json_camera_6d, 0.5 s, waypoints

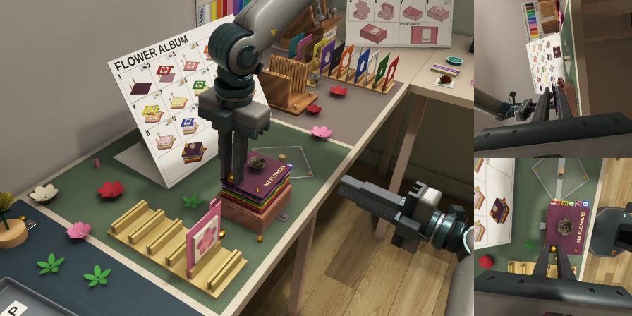R -10 32 848, -3 81 59, 80 37 -47, 18. L 220 57 861, -78 -39 50, -2 80 60, 16. Base. Camera 631, 2 -80 -59
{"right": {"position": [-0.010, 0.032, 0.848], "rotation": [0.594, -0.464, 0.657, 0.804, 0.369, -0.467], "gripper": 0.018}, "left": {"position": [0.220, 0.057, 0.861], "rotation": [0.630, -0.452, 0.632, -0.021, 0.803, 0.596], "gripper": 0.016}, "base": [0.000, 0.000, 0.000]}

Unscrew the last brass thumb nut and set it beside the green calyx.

{"right": {"position": [-0.010, 0.032, 0.848], "rotation": [-0.424, -0.546, 0.723, 0.905, -0.232, 0.355], "gripper": 0.010}, "left": {"position": [0.220, 0.057, 0.862], "rotation": [0.630, -0.452, 0.632, -0.021, 0.803, 0.595], "gripper": 0.016}, "base": [0.000, 0.000, 0.001]}
